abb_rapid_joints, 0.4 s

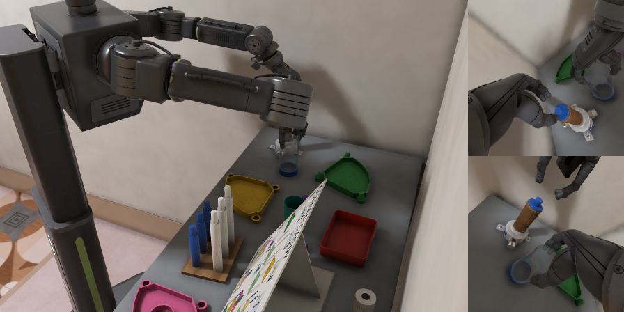R joints 79 50 -109 108 35 -49 74, 527 -181 113, 0 0 -100, 99 17 0, 53, tips 13 6 104, 20 71 105, 5 71 105, -8 36 47, -18 35 43. L joints 76 10 -86 69 69 -50 12, 598 -85 191, 0 0 -100, -64 77 1, 33, tips 13 -16 104, 20 -62 106, 5 -62 105, -8 -34 55, -18 -32 50. Torso joints 805. Base. Camera -228 -1019 810, 46 69 -55, 82 -57 -3
T_ROB_R: MoveAbsJ [79.5,50.1,-109.4,107.7,34.8,-49.0,74.4], vmax, fine, tool0;
T_ROB_R: g_MoveTo 52.7;
T_ROB_R: Set_thumb [12.7,5.9,104.5];
T_ROB_R: Set_index [19.9,71.4,105.5];
T_ROB_R: Set_middle [4.8,70.8,105.2];
T_ROB_R: Set_ring [-8.5,36.2,47.1];
T_ROB_R: Set_little [-18.4,35.0,42.8];
T_ROB_L: MoveAbsJ [76.1,9.8,-86.0,69.2,69.5,-50.4,11.7], vmax, fine, tool0;
T_ROB_L: g_MoveTo 32.9;
T_ROB_L: Set_thumb [12.8,-16.4,104.3];
T_ROB_L: Set_index [19.6,-61.8,105.6];
T_ROB_L: Set_middle [5.2,-62.0,104.8];
T_ROB_L: Set_ring [-8.1,-33.8,55.5];
T_ROB_L: Set_little [-18.0,-32.3,50.2];
Set_torso [805.3];
Set_base [0.0,0.0,0.0];

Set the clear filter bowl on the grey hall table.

T_ROB_R: MoveAbsJ [79.3,50.0,-109.4,107.5,34.7,-48.8,74.5], vmax, fine, tool0;
T_ROB_R: g_MoveTo 65.1;
T_ROB_R: Set_thumb [12.6,-2.8,104.5];
T_ROB_R: Set_index [19.9,80.9,105.5];
T_ROB_R: Set_middle [4.8,80.3,105.1];
T_ROB_R: Set_ring [-8.5,34.2,49.1];
T_ROB_R: Set_little [-18.4,34.0,45.8];
T_ROB_L: MoveAbsJ [75.5,9.5,-86.0,68.6,69.0,-49.6,11.4], vmax, fine, tool0;
T_ROB_L: g_MoveTo 33.8;
T_ROB_L: Set_thumb [12.9,-15.6,104.4];
T_ROB_L: Set_index [19.6,-62.1,105.7];
T_ROB_L: Set_middle [5.2,-62.2,104.8];
T_ROB_L: Set_ring [-8.1,-33.8,55.7];
T_ROB_L: Set_little [-17.8,-32.3,50.3];
